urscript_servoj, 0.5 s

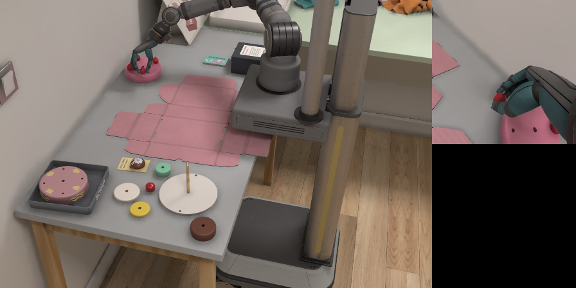R joints 69 80 74 93 -58 36 -2, 555 -48 80, -10 33 -94, 96 28 0, 15, tips 13 26 104, 18 53 106, 3 54 105. Torso joints 577. Base. Camera -126 1564 1120, 19 -76 -62, -97 -25 1
servoj([1.2004, 1.3935, 1.2852, 1.6248, -1.0140, 0.6240, -0.0359])
rq_move(207)
set_thumb([0.013, 0.026, 0.104])
set_index([0.018, 0.053, 0.106])
set_middle([0.003, 0.054, 0.105])
set_torso([0.577])
set_base([0.000, 0.000, 0.0000])

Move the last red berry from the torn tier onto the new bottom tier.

servoj([1.2500, 1.4950, 1.3278, 1.4834, -0.9852, 0.7429, -0.2213])
rq_move(254)
set_thumb([0.014, 0.033, 0.102])
set_index([0.017, 0.047, 0.104])
set_middle([0.003, 0.052, 0.104])
